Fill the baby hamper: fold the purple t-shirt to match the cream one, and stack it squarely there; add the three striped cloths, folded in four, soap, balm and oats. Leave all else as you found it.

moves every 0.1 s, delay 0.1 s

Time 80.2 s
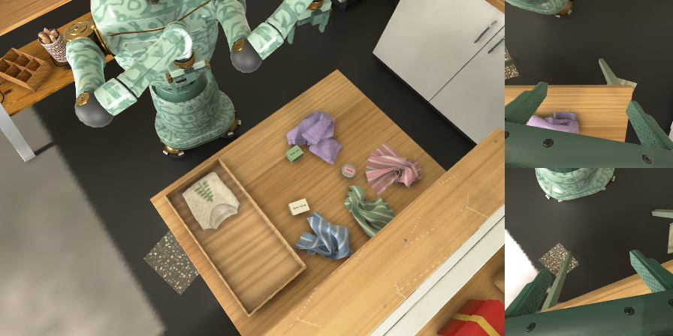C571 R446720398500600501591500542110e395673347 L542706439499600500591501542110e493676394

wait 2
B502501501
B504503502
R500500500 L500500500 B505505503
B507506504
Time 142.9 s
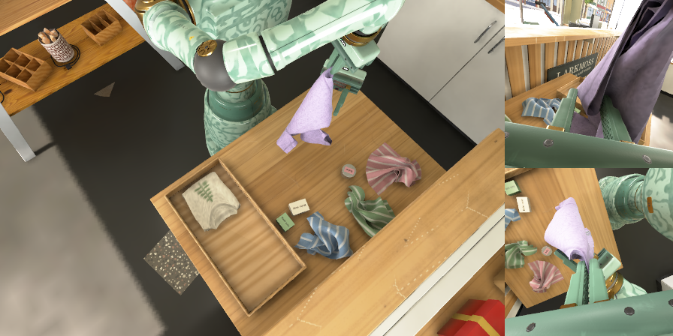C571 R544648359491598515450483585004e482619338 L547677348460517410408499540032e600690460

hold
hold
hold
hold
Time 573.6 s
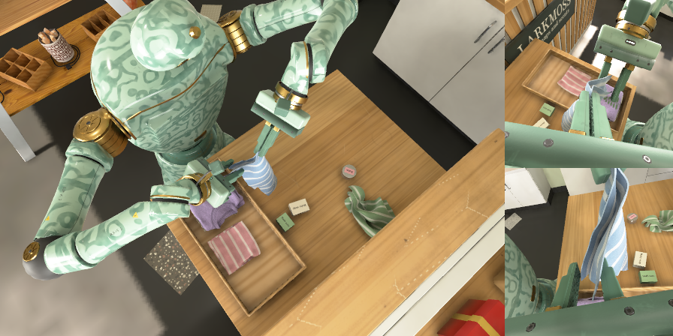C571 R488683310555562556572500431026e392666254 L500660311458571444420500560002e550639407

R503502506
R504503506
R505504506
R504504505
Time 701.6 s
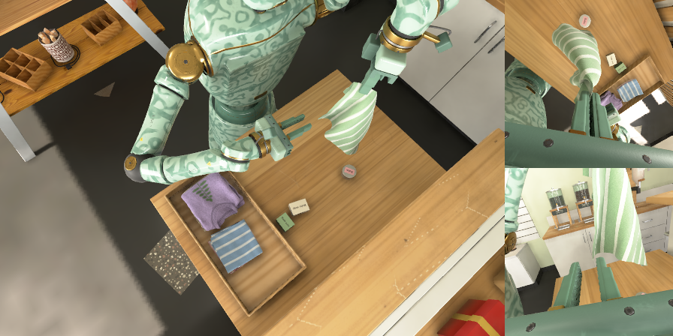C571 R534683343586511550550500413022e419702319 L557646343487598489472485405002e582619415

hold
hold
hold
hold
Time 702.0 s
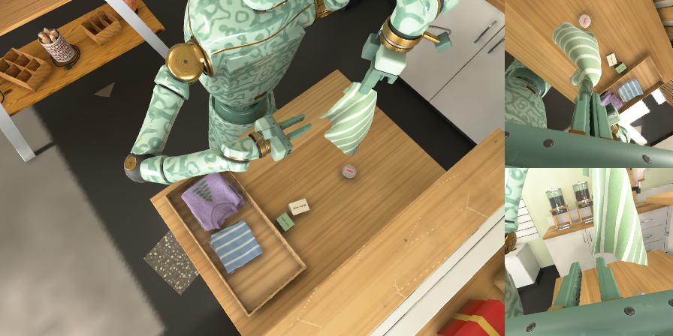C571 R534683343586511550550500413022e419702319 L557646343487598489472485405002e582619415

hold
R504500503
R508501505
R512502507
R515502507
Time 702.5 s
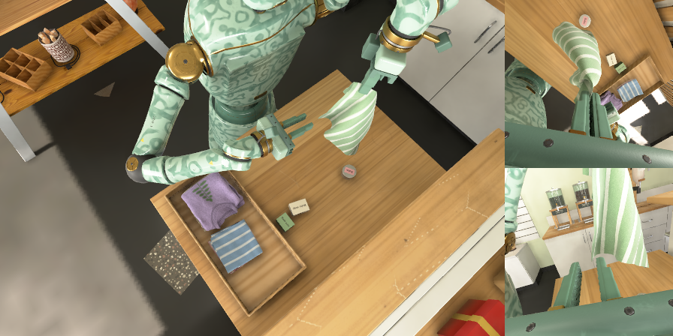C571 R536684344586511550550500414022e420702318 L557646343487598489472485405002e582619415

R516502508
R516502508
R515502508
R513501507
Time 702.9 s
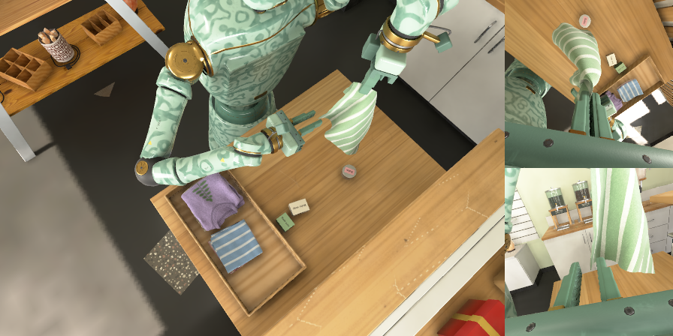C571 R543685348586511550550500414022e427702316 L557646343487598489472485405002e582619415

R510501505
R507500504
hold
hold
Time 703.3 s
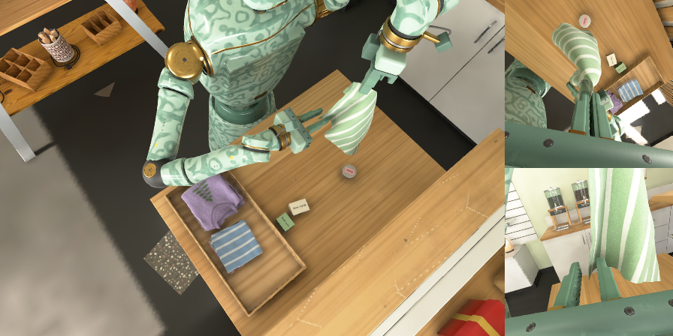C571 R548686350586511550550500414022e432702315 L557646343487598489472485405002e582619415

R499500501
R500500501500500500478
hold
hold
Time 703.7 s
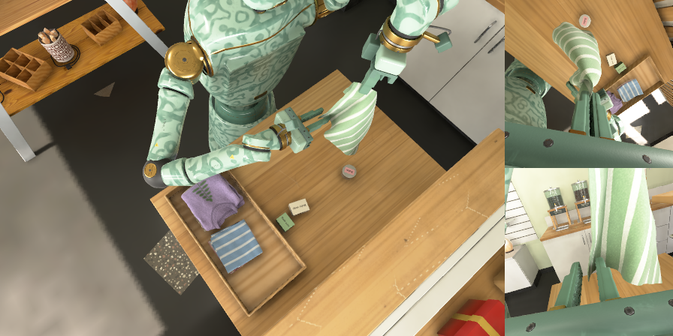C571 R548686350586511550550500413005e432702315 L557646343487598489472485405002e582619415

hold
hold
hold
hold
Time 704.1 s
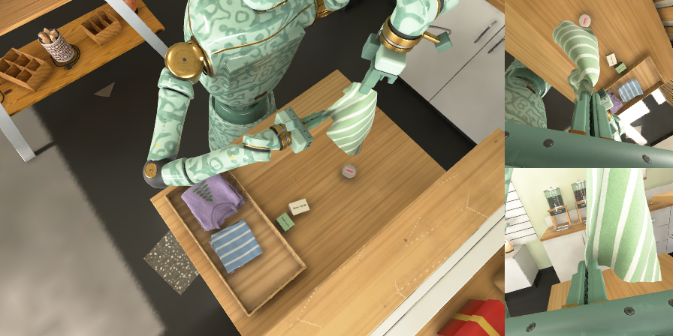C571 R548686350586511550550500414002e432702314 L557646343487598489472485405002e582619415

hold
hold
hold
hold
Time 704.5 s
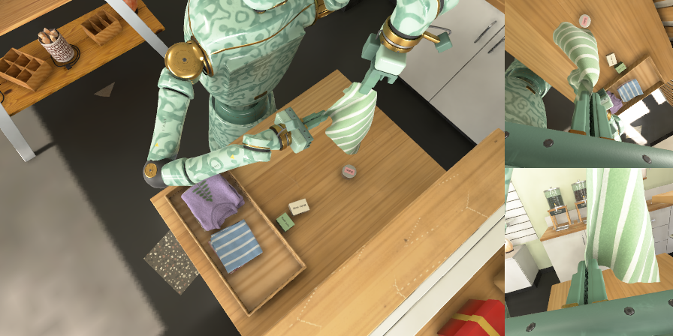C571 R548686350586511550550500414002e432702314 L557646343487598489472485405002e582619415

hold
hold
hold
hold
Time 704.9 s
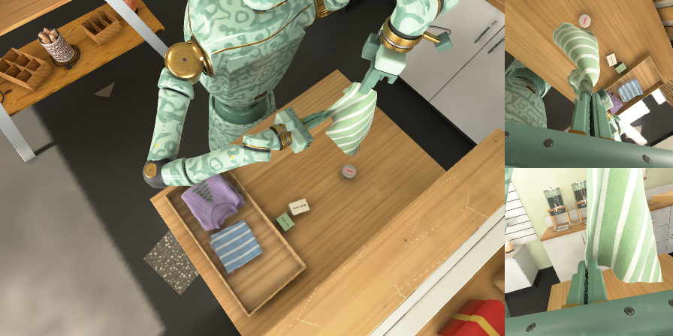C571 R548686350586511550550500414002e432702314 L557646343487598489472485405002e582619415

hold
hold
hold
hold
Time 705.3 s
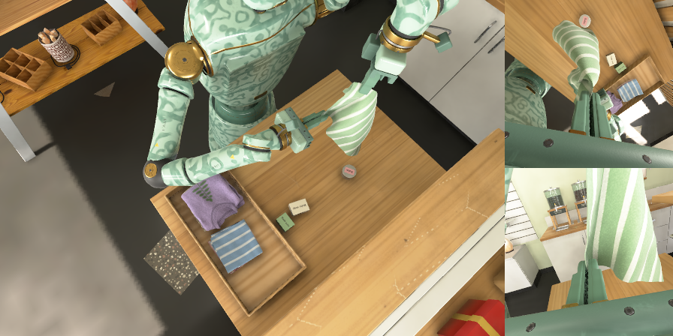C571 R548686350586511550550500414002e432702314 L557646343487598489472485405002e582619415

hold
hold
hold
hold
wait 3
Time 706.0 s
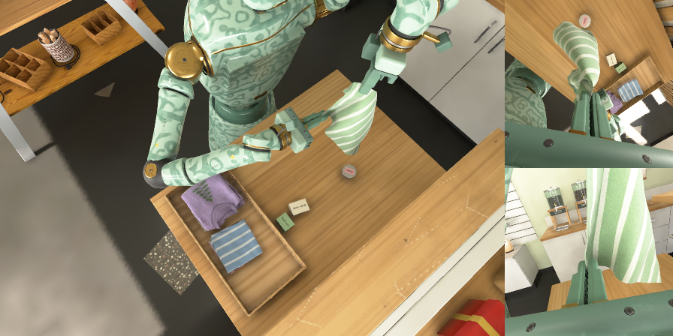C571 R548686350586511550550500414002e432702314 L557646343487598489472485405002e582619415

hold
hold
hold
R497496497498501506500 L505503505497505502500
R494491494495502512500 L511507509494510504500
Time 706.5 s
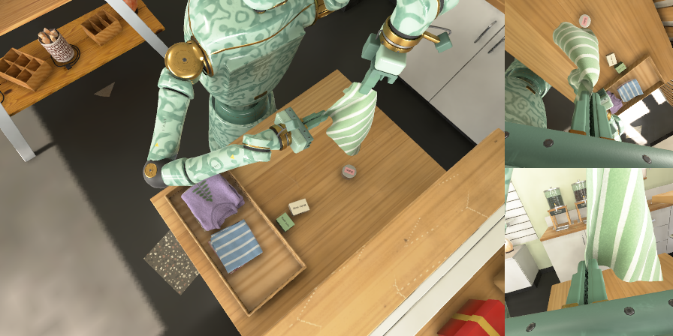C571 R548686350586511550550500414002e432702314 L557646343487598489472485405002e582619415

R494486492493502514500e497459492 L517510514493511505500
R493483490493503515500 L519511516493511504500
R493482489493503515500 L517512515494512504500
R495481491493503514500 L515513514494512504500
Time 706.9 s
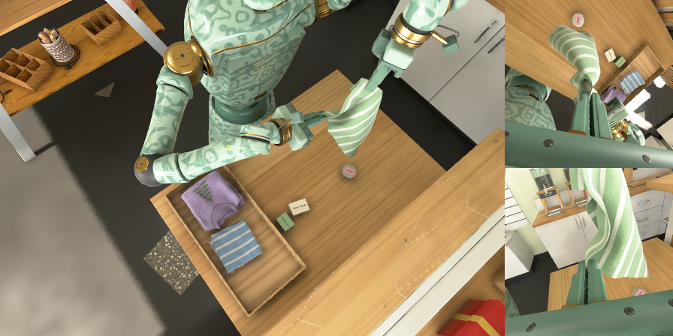C571 R545680346584530546547502412002e431687312 L564650348479596482459475412002e596624423

R498481493494502514500 L513514511494510504500
R500480495494502514500 L511515509494508502500
R500479495493503514500 L509516508494508501500
R500478495493503514500 L507517507494508501500
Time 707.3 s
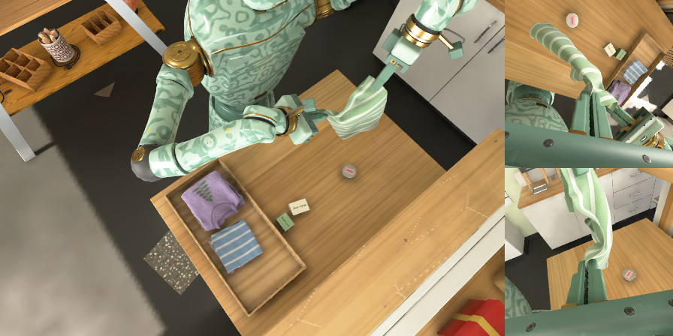C571 R544672343576551539544503410002e436673311 L570656353471593477448465422002e607631430

R501479495493503514500 L506516506495508502500e514513513
R501481495493503515500 L506515505495508502500
R500484496493503514500 L505512505494508502500
R499488497494503513500 L504510504494508501510
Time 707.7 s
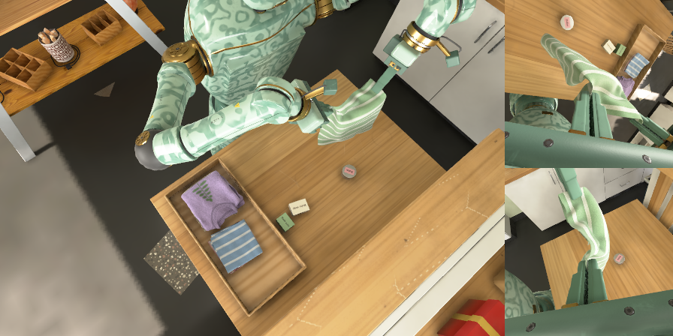C571 R544664340565570530539503408002e444657313 L573663355466590473440457432002e613637436

R499492497496502509500 L503506503496506501509
R500495498498501505500 L502504503498503501510
R500497499499500502500 L501502502498502500500
R500497500499501502500 L502501503498503500508
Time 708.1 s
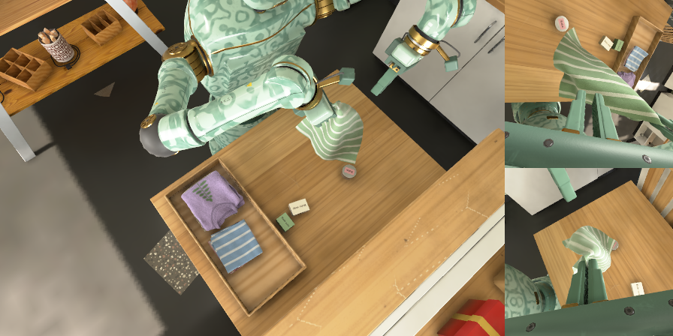C571 R544660339555580524537503407002e450648316 L574666356462588471436452440015e616641439

R501495500498501504500 L504499504496505500500
R502494500497501505500 L505496506493507500500
R504493501497501506500 L508493508491508499500
R504492501497501506500 L509490510491508499500
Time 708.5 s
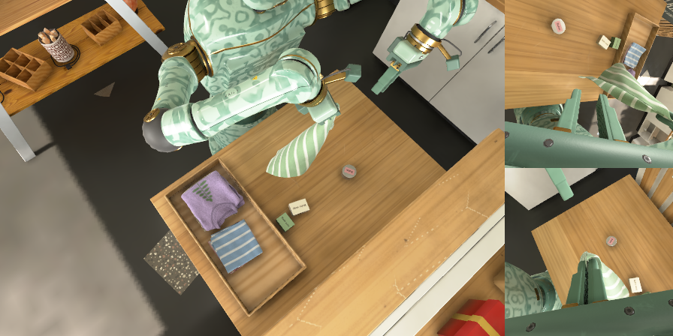C571 R545658339551583522536502407002e452644318 L576666358460586468432449448023e618643442

R504491501497501506500 L510490511491508500500
R504491500497501506500 L511490512492508500503
R504491501497501506500 L510492511492509499500
R503492501497501505500 L509494510491509499500
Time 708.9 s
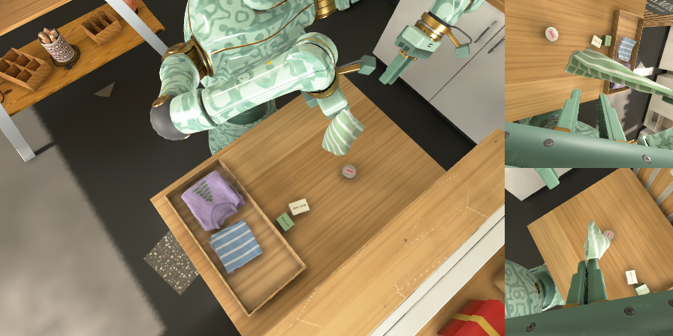C571 R547655339543589518534502406002e458638322 L581662362456581462426443464026e621646448

R503494501498501504500 L507497510490508498500
R503495501499501503500 L507499509488508497500
R502495501499501502500 L506503508488508497500
R502494501499501501500 L506505509488508497500
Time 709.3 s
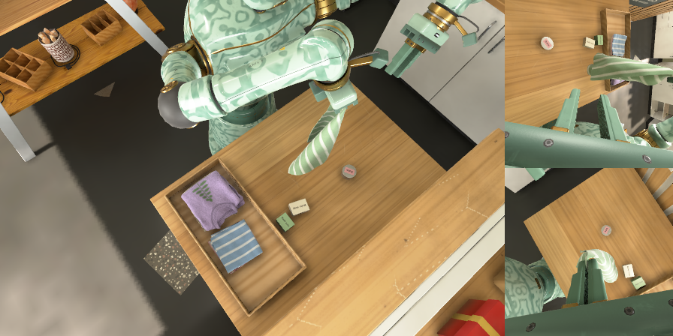C571 R548652339537592514533501405002e463633327 L585661367453576454420442485026e623653457

R502494501499501502500 L505505509488509497500
R502495501499500502500 L505506509487509497500
R502496501499500502500 L505508509487508496500
R502496501499500502500 L505510509488508496500
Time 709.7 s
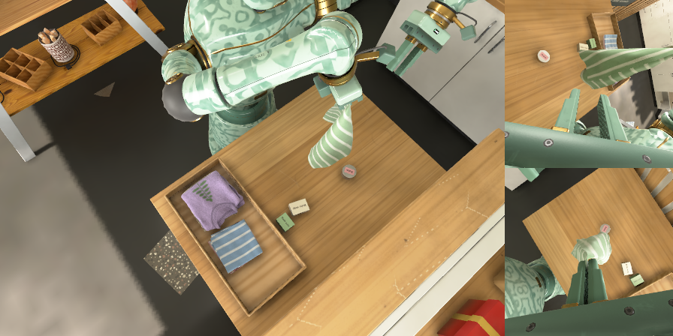C571 R549650339535593513532501405002e465631329 L587663370451570448417444504026e624658463

R502496501499501502500 L504510509488508497500
R501496501499501502500 L503510508487508497500
R501497501 L501511507487509497500
R500497501499500502500 L500511507488509497500
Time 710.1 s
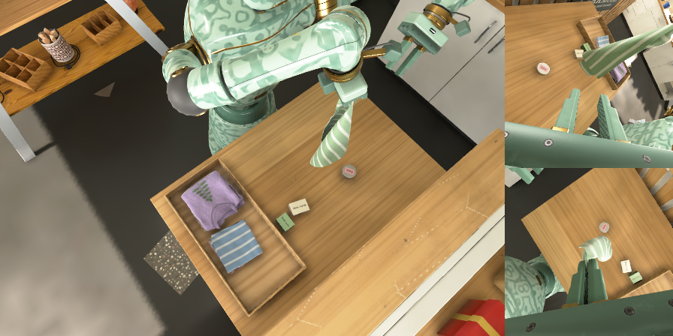C571 R550649339532594512531501405002e467629331 L589668373448562441416451524026e625665471

R500498500499500502500 L499511506488508496500
R500498500499501502500 L498511505487508496500
L497511504487507497500
R499500500499500500500 L496512503487506498500
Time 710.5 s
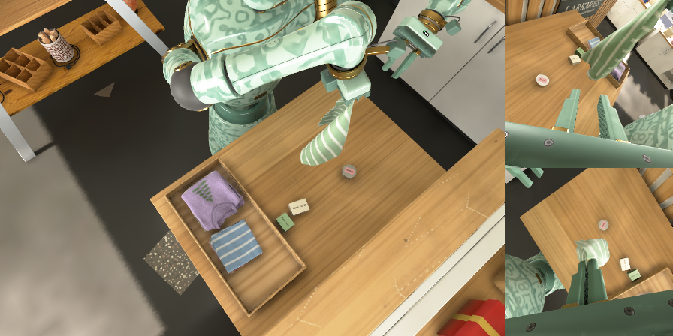C571 R551648339530595510531501405002e469628333 L589673376443553437418462543026e624671478

L495514503487505498500
L494516503487505497500
R500499501 L494517504487505497500
L494517504487505498500
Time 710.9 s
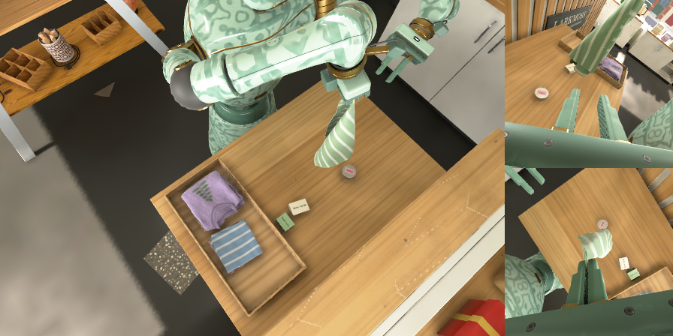C571 R550648339529595510531500405002e469628333 L587679377440543433421475555026e622676484

L494515503487505498500
L495514502486506498500
L495511502486506497500
L496508502488505497500
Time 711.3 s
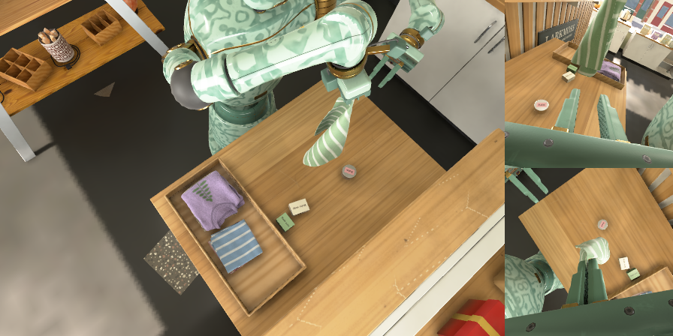C571 R551648339529595510531500405002e469628333 L585686378435531430425490565026e619678488

L498504502492503498500
L499501501497501500500
hold
hold
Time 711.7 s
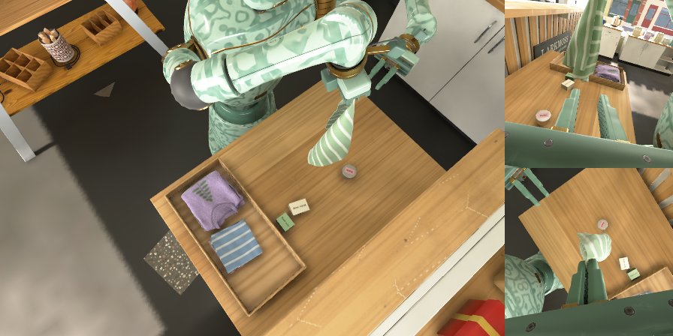C571 R551648339529595510531500405002e469628333 L584688378433524430428500569026e619679490

hold
hold
hold
hold
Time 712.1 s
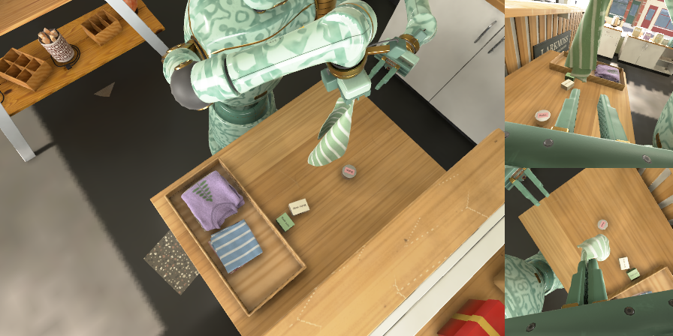C571 R551648339529595510531500405002e469628333 L584688378433524430428500569026e619679489

hold
hold
hold
hold
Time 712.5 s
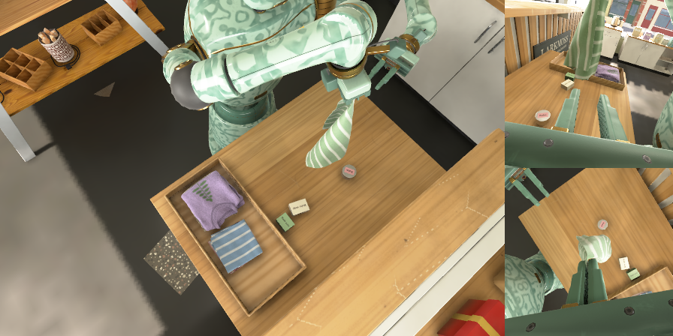C571 R551648339529595510531500405002e469628333 L584688378433524430428500569026e619679489

hold
hold
hold
hold
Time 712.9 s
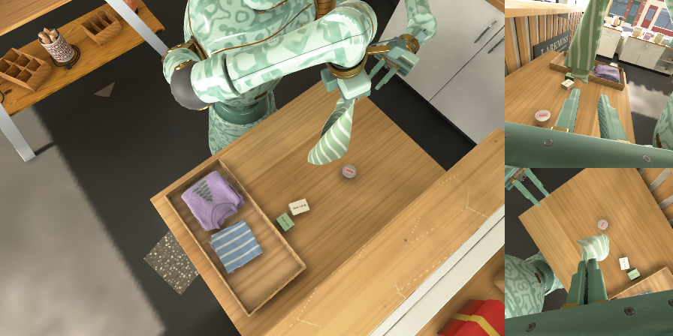C571 R551648339529595510531500405002e469628333 L584688378433524430428500569026e619679489

hold
hold
hold
hold
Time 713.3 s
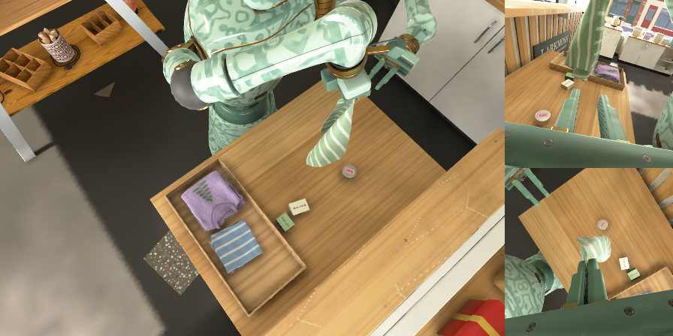C571 R551648339529595510531500405002e469628333 L584688378433524430428500569026e619679489

hold
hold
hold
hold
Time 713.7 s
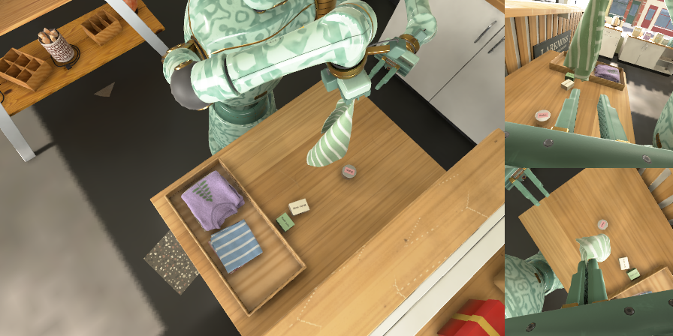C571 R551648339529595510531500405002e469628333 L584688378433524430428500569026e619679489

hold
hold
hold
hold
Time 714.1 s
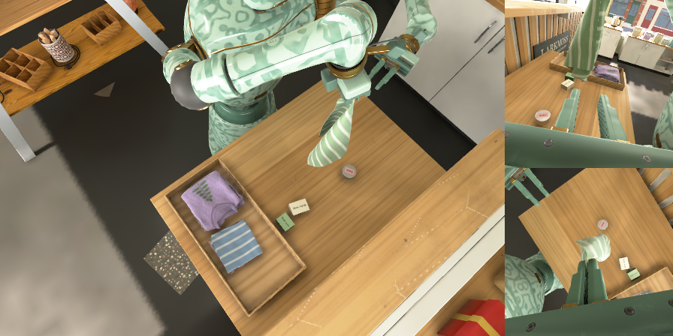C571 R551648339529595510531500405002e469628333 L584688378433524430428500569026e619679489

hold
hold
hold
hold
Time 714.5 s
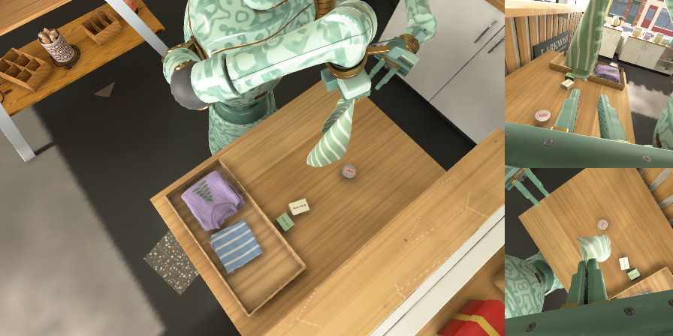C571 R551648339529595510531500405002e469628333 L584688378433524430428500569026e619679489

hold
hold
hold
hold
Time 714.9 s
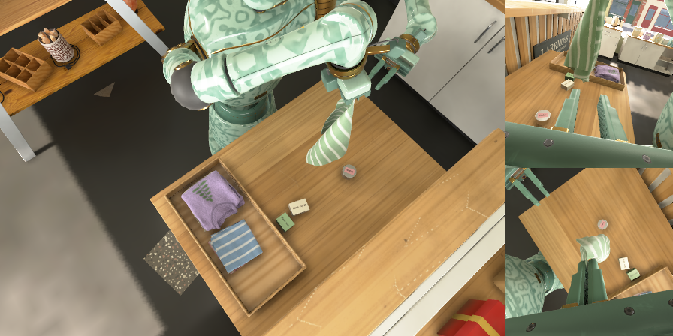C571 R551648339529595510531500405002e469628333 L584688378433524430428500569026e619679489

hold
hold
hold
hold
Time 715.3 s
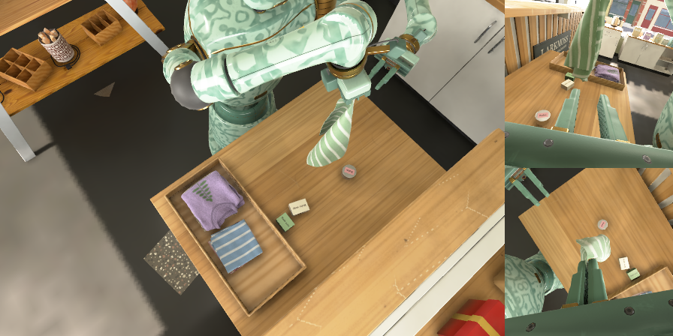C571 R551648339529595510531500405002e469628333 L584688378433524430428500569026e619679489

hold
R499499500500505500500 L498499497500499499500
R498499500500510500500 L495500493501497499500
R497499500500512500500 L492500489501497499500
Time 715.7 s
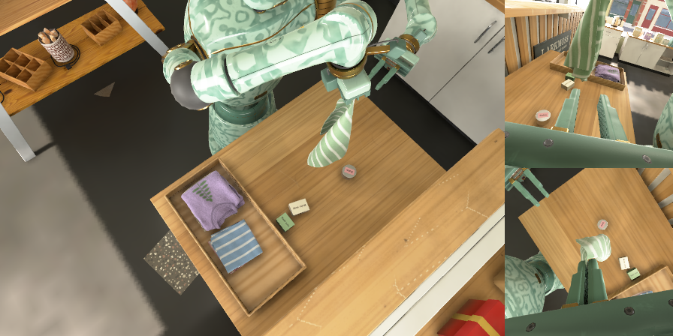C571 R551648339530595509529500404002e469627333 L584688378433524430427500569026e619679489

R497500501500512500500 L491501487501497499500
R497500500500511500500 L491501485501496500500
R497500500500511500500 L490500484501496500500
R496499500500512500500 L488500483501496499500
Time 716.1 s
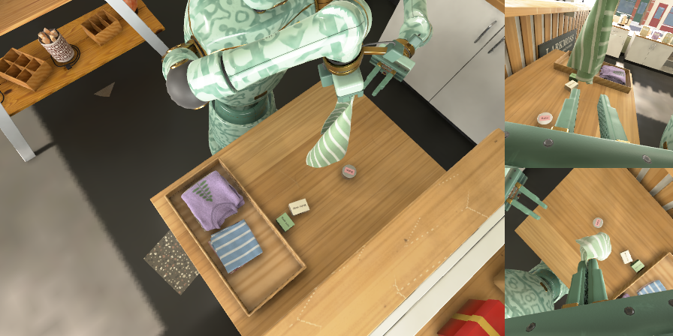C571 R550648339531595504512500401002e467627333 L580689372437526427424499565026e621679485

R496499501500512500500 L488500482500496499500
R496499501500512500500 L489501482500496499500e507492482
R496500500500512500500 L489501483501497499500
R496500500500511500500 L489500483501497499500
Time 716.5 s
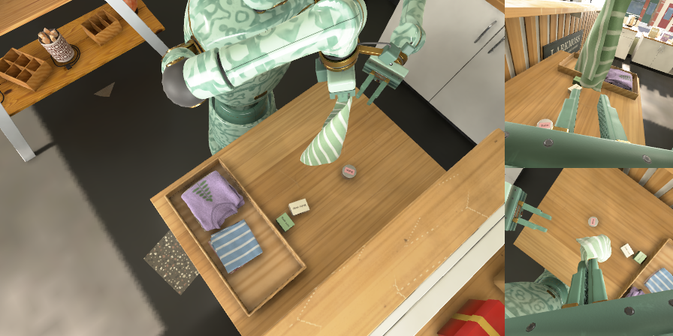C571 R548648339531595498494500400002e465626334 L575689364441528424421499561026e624677477

R496499500500511500500 L489500484501496499497
R496499501500512500500 L490500486501496499500
R497500501500512500500 L492500488501496499500
R497500501500511500500 L494501490501496499500
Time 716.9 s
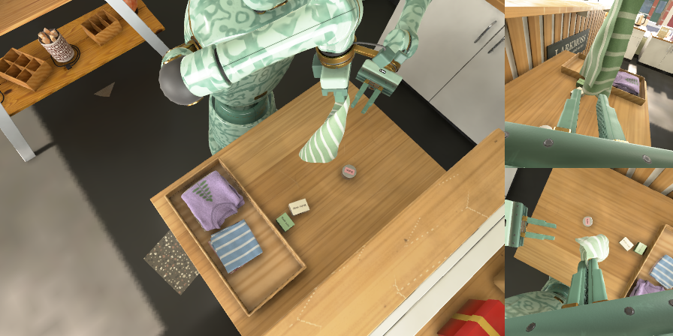C571 R547648339530595493477500403002e464625334 L571690357446530421418500557023e626672468

R498499500500511500500 L495501492501497499500
L497500496500498500500
L499499499500499500500
L500499501
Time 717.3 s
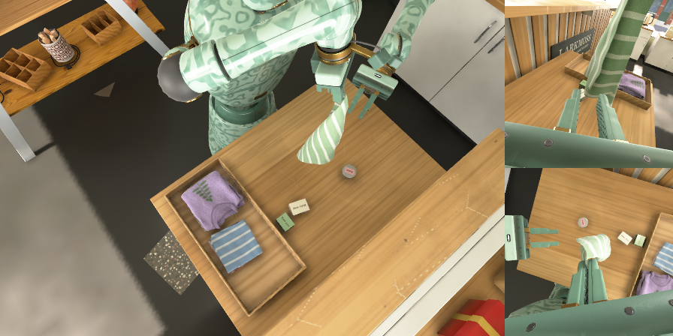C571 R546648339529595489463500407002e464624335 L569690353449531419415500553023e626666464

hold
R499500501500501500500
hold
hold
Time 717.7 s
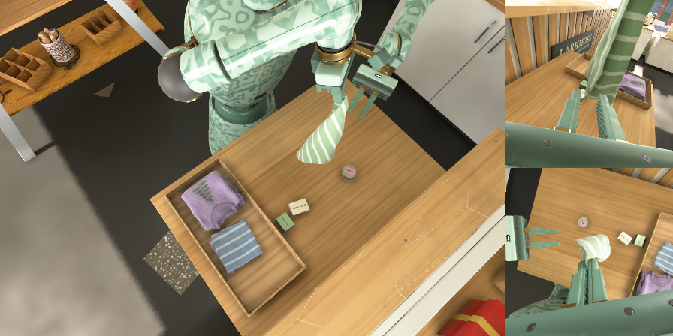C571 R546648339529595489463500407002e464624335 L569690353450531419415500553023e626666464

hold
hold
hold
hold
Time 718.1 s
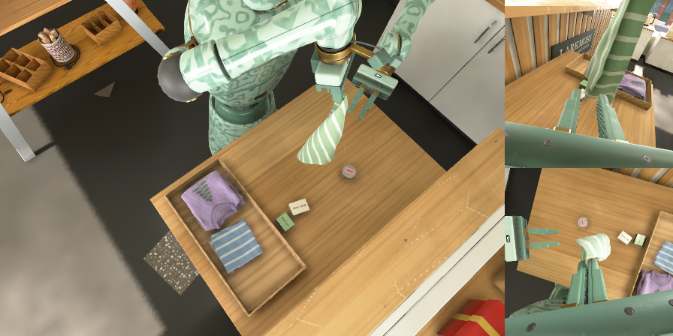C571 R546648339529595489462500407002e464624335 L569690353450531419415500553023e626666464

hold
hold
L497501497497502496500
L493503494495503492500
L490506491494504490500
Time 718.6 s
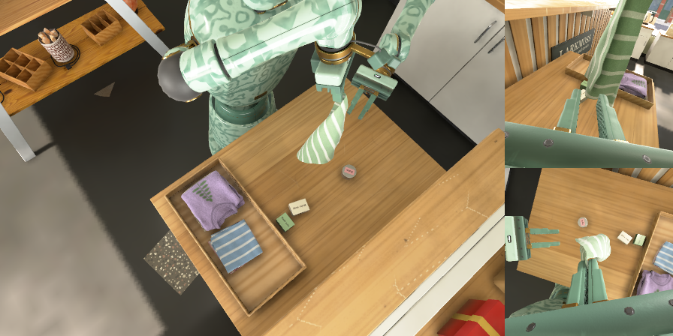C571 R546648339529595489462500407002e464624335 L568691352450531419417507555023e626665462

Re500499500 L488506489494504489500e500494481
Re500499500 L488506489494504490500e502504481
L489506489494503491500e503511483
L490506488496502494500
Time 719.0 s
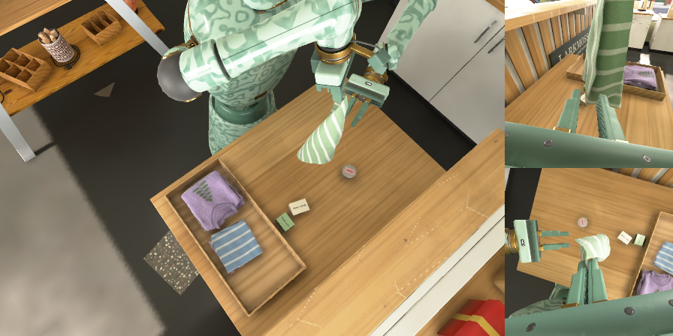C571 R546648339529595489462500407002e464624336 L563693348449532420421522558023e626664455

L491505487
L492504488
L492504489
L494504490
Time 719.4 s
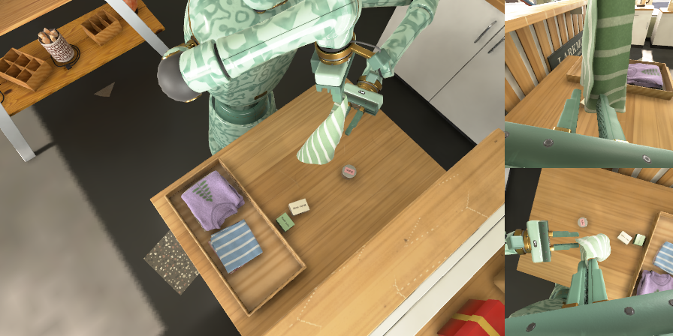C571 R546648339529595489462500407002e464624335 L559696342450531419423526558023e627669448

L496502493
L498501497
hold
hold
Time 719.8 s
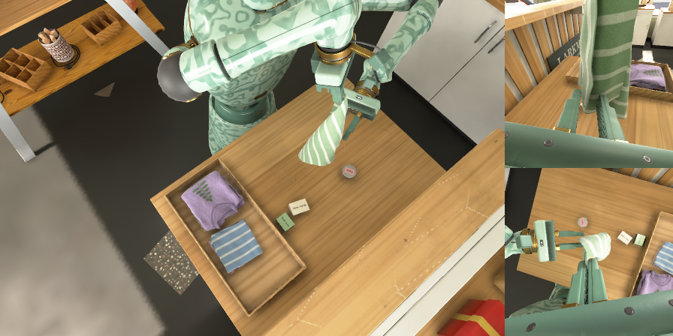C571 R546648339529595489462500407002e464624335 L558697339450531419423526558023e627671443

L500499501500500500477
hold
hold
hold
